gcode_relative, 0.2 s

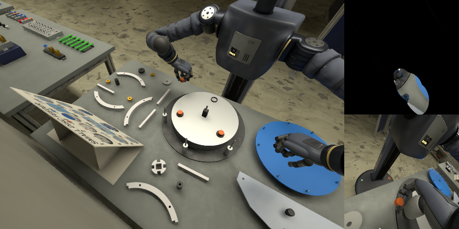R 320 -179 97, -1 -1 -100, -69 72 0, 16, tips 14 32 124, 24 63 125, 7 62 125, -10 43 56, -22 42 51. L 450 357 178, 0 0 -100, 51 86 0, 33, tips 14 -23 124, 23 -71 125, 6 -71 125, -10 -40 66, -21 -39 60. Base. Camera 837 219 641, -45 -40 -80, -68 73 1

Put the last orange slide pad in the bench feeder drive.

T1 G91 G1 X-4.7 Y47.7 Z-0.3 A0.0 B-0.1 C3.5 S0.9
T2 G91 G1 X0.0 Y0.0 Z0.0 A0.0 B0.0 C0.0 S33.5
